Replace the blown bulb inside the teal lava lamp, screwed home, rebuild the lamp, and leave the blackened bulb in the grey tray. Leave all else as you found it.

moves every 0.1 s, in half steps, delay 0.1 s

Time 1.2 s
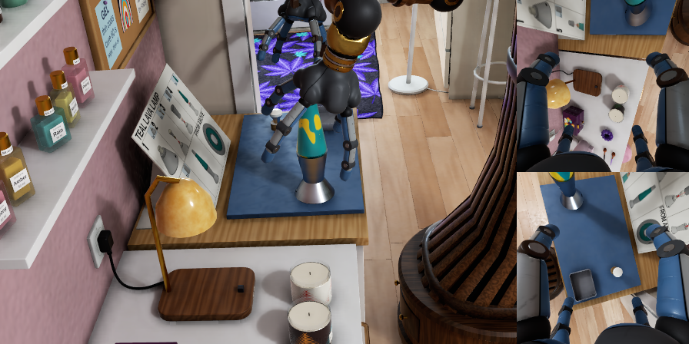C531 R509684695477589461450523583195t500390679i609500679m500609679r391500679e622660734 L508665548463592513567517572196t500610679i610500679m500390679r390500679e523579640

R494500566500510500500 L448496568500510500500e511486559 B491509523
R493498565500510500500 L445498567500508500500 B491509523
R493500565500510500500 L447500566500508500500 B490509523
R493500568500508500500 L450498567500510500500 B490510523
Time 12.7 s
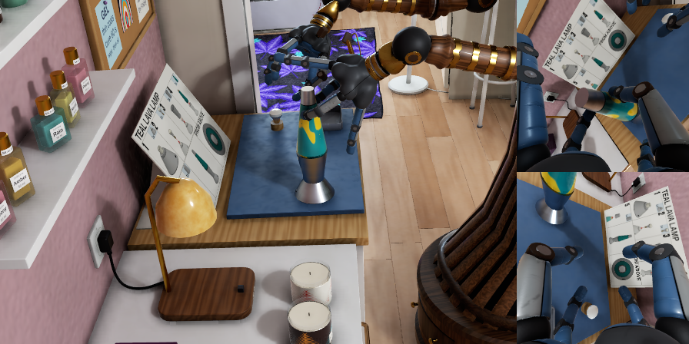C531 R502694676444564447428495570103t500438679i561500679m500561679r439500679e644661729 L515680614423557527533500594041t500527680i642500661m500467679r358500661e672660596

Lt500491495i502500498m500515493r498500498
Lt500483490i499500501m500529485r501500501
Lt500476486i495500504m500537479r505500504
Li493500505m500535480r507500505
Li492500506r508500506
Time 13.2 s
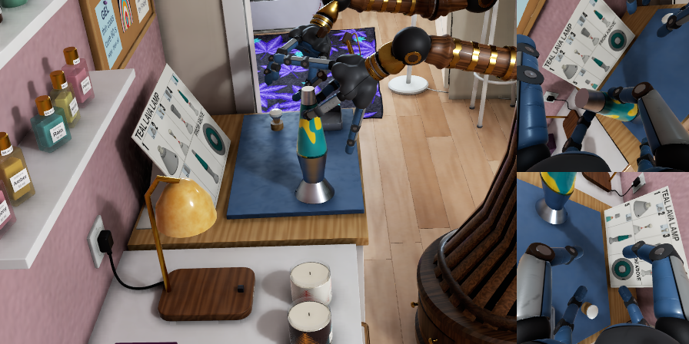C531 R502694676444564447428495570103t500438679i561500679m500561679r439500679e644661729 L515681614423557527533500594037t500526678i638500664m500470678r362500664e672660596

Li492500506r508500506
Li492500505r508500505
Li496500503r504500503
hold
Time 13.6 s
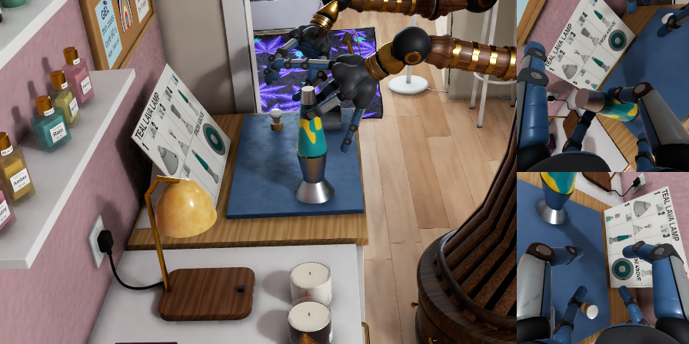C531 R502694676444564447428495570103t500438679i561500679m500561679r439500679e644661729 L515681614423557527533500594037t500526678i628500672m500470678r372500672e672660596

Li498500501r502500501
R501498502499502496500 L503494500i500500499r500500499
R501498502500506490500 L503486500
R502498499500512480500 L500474500500500503500
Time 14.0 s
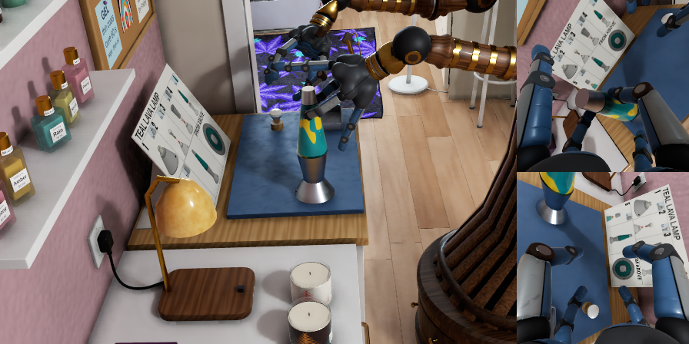C531 R502694676445565448429496570103t500438679i561500679m500561679r439500679e643661728 L515680614423557527533500594037t500526678i623500675m499470678r377500674e672660596

R500496497501518472500 L502466499
R500496497503522470500 L507462490
R500496497505522469500 L515468477
R501496494504524468500 L529480451
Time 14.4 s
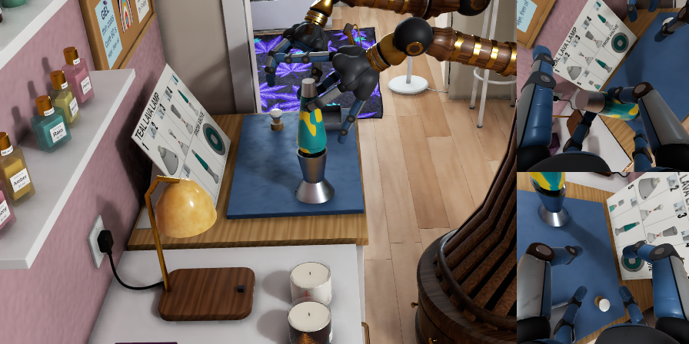C531 R502694676453576456440509580103t500438679i561500679m500561679r439500679e637661725 L515674613422557527533500594037t500526678i623500675m498470678r377500675e671660596

R502494486504526468500 L541492428i506500496m503534480r494500496
R506494468508526470500 L546496417
R511492447509526471500 L546498417e531492488
R516492427509526471500 L544500418
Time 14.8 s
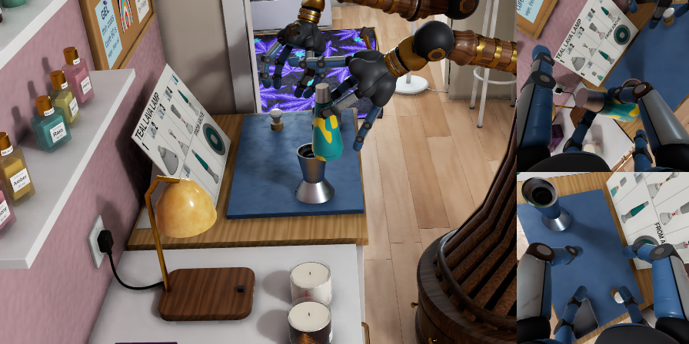C531 R503693670466589469463518591103t500438679i561500679m500561679r439500679e625660716 L525673595422557527533500594037t500526678i624500674m498470678r376500674e679658594

R520492409509528471500 L544498418
R521492400510528473500 L543498416
R521490397511528475500 L544498421
R521490397512528476500 L541498428
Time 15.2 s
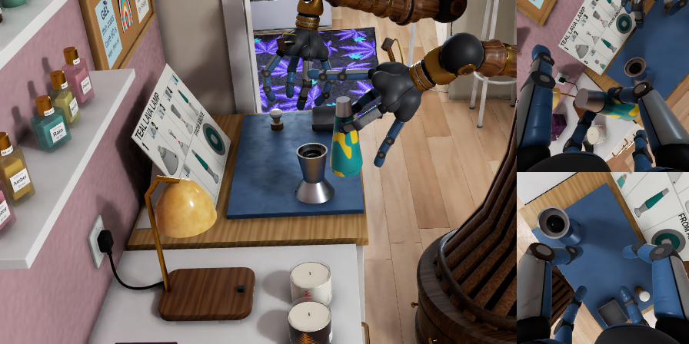C531 R507692652478595480485517597103t500438679i561500679m500561679r439500679e616658707 L533673579422556528534500594037t500526678i624500674m499470678r376500674e683657594

R523492399512530476500 L535498437
R521494403512528479500 L528498450
R518498410513526481500 L523498463m504534480
R513510423511522485500 L515496477
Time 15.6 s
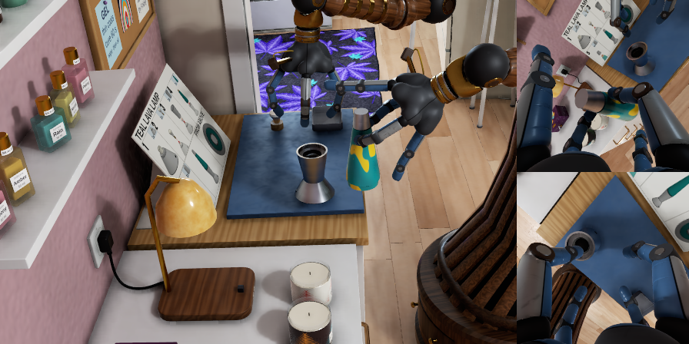C531 R512692630492599493509508599103t500438679i561500679m500561679r439500679e604651691 L540673565422556528534500594037t500526678i624500674m499470678r376500674e685657594

R509522438507516490500 L511496487
R505532456505510494500 L508496497
R500532470502508496500
R501524482
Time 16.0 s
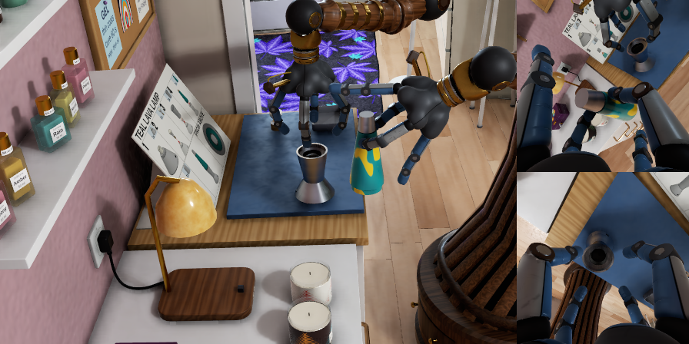C531 R513698616500600500522500598103t500438679i561500679m500561679r439500679e596643678 L542673562422557527533500594037t500526678i624500674m500470678r376500674e685657594

R502514489
R502506496500500500500
hold
hold
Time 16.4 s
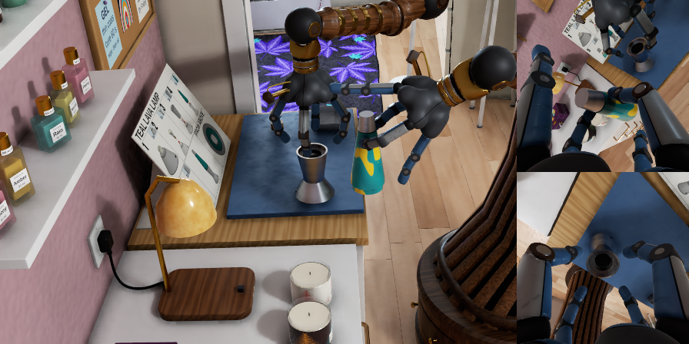C531 R513701614500600501523499597103t500438679i561500679m500561679r439500679e596643677 L542673562422557527533500594037t500526678i624500674m500470678r376500674e685657594

R502498503498500501500
hold
hold
hold
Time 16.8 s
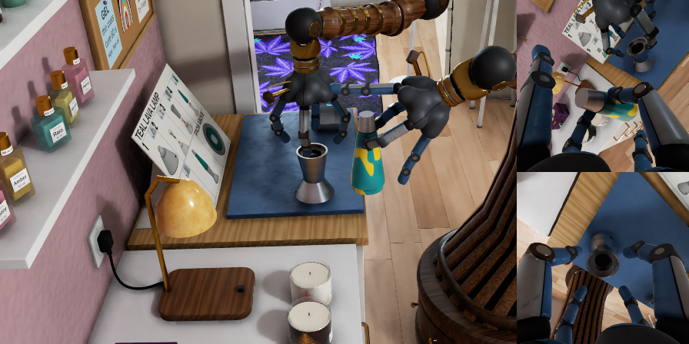C531 R513701614500600500523500597103t500438679i561500679m500561679r439500679e596643678 L542673562422557527533500594037t500526678i624500674m500470678r376500674e685657594

hold
R501498504 L502496503
hold
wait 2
R500516503t500505500i495500500m500495500r505500500
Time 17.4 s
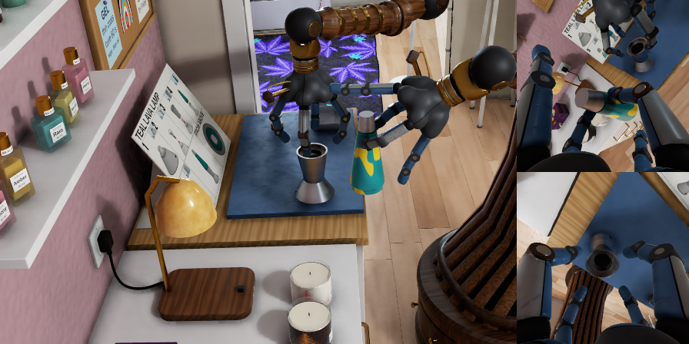C531 R513701615500600500523500597103t500438679i561500679m500561679r439500679e596643678 L542673563422557527533500594037t500526678i624500674m500470678r376500674e685657594

R500536503
R500546503t500505500
R501546502t500505500i495500500m500495500r505500500
R502536503t500505500i495500500m500495500r505500500
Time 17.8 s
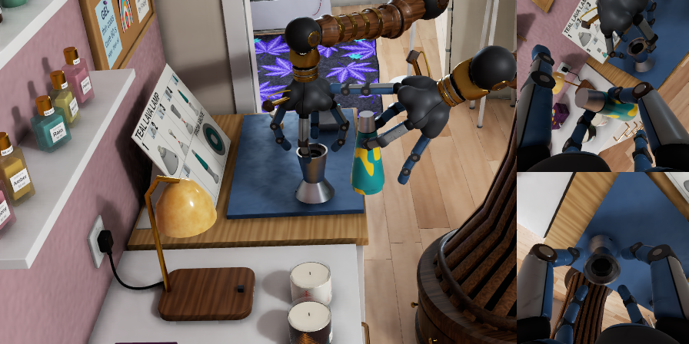C531 R513709615500600500523500597094t500444679i557500679m500557679r443500679e596643678 L542673562422557527533500594037t500526678i624500674m500470678r376500674e685657594

R502522503t500505500r505500500 L502494503
R502508503t500505500i495500500m500495500r505500500
Rt500505500i496500500m500496500r504500500
Rt500505500i496500500m500496500r504500500
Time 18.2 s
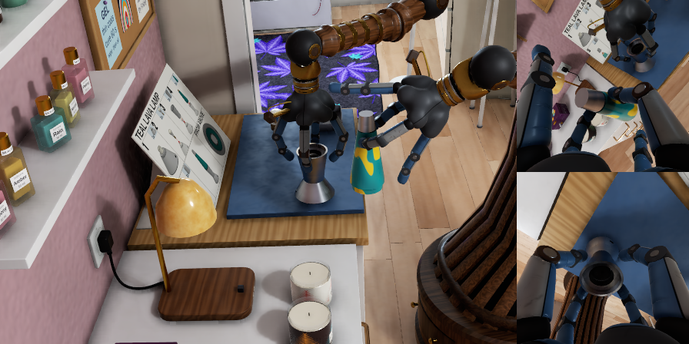C531 R513714615500600500523500597083t500449679i552500679m500552679r448500679e596643678 L542673563422557527533500594037t500526678i624500674m500470678r376500674e685657594

Rt500505500i496500500m500496500r504500500
Rt500505500i496500500m500496500r504500500
Rt500505500i496500500m500496500r504500500
Rt500505500i496500500m500496500r504500500
